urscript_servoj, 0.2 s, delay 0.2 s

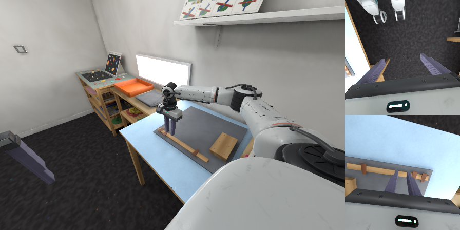R joints 79 62 -82 86 -95 87 -71, 495 -404 885, 1 0 -100, 100 7 1, 30. L joints 110 31 -87 99 -71 100 -110, 426 113 1087, 0 0 -100, 0 100 0, 128. Torso joints 367. Base. Head -45 35. Camera 133 -62 1353, 58 -58 -57, -71 -71 0
servoj([1.3711, 1.0830, -1.4398, 1.4985, -1.6624, 1.5114, -1.2321]) # right
rq_move(195) # right
servoj([1.9232, 0.5420, -1.5207, 1.7317, -1.2337, 1.7450, -1.9140]) # left
rq_move(0) # left
set_torso([0.367])
set_base([0.000, 0.000, 0.0000])
set_head([-0.7843, 0.6110])

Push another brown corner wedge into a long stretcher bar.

servoj([1.3722, 1.0904, -1.4388, 1.5091, -1.6618, 1.5118, -1.2287]) # right
servoj([1.9264, 0.5436, -1.5185, 1.7403, -1.2305, 1.7457, -1.9066]) # left
set_base([0.064, -0.001, -0.0116])
set_head([-0.7831, 0.6111])
